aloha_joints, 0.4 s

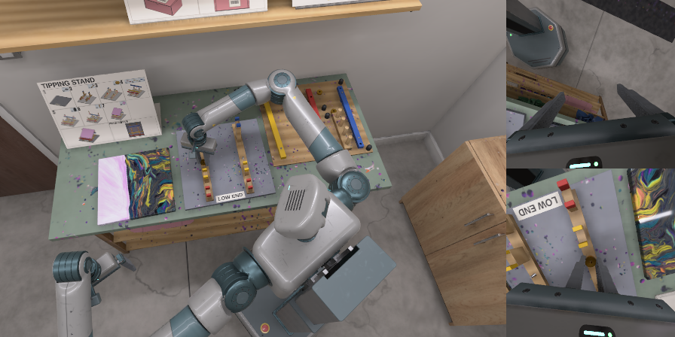R joints 102 13 -99 96 -80 82 -45, 573 26 63, 0 0 -100, 80 59 0, 25. L joints -41 85 70 126 105 -115 35, 343 524 163, 0 0 -100, 0 100 0, 128. Torso joints 607. Base. Camera -43 283 1228, 35 -30 -89, -63 -77 1
[-0.719, 1.489, 1.230, 2.193, 1.831, -2.015, 0.611, 1.00, 1.772, 0.225, -1.729, 1.674, -1.389, 1.434, -0.786, 0.20, 0.607, 0.000, 0.000, 0.000]

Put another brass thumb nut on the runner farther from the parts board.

[-0.719, 1.489, 1.230, 2.193, 1.831, -2.015, 0.611, 1.00, 1.769, 0.224, -1.730, 1.676, -1.391, 1.432, -0.783, 0.00, 0.607, 0.000, 0.000, 0.000]
